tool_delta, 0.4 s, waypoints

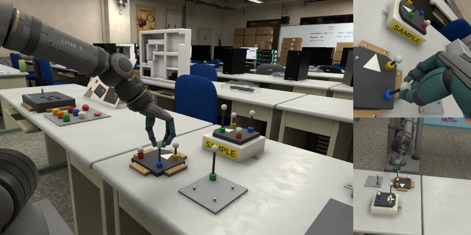R -40 239 593, -1 100 0, 97 1 24, 11, tips 12 27 105, 18 51 106, 3 48 105. Base. Camera 326, 1 28 96, 100 -2 0

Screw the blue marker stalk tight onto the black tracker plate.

R500501500499500515506t500497500i500504500m500504500 B500500500
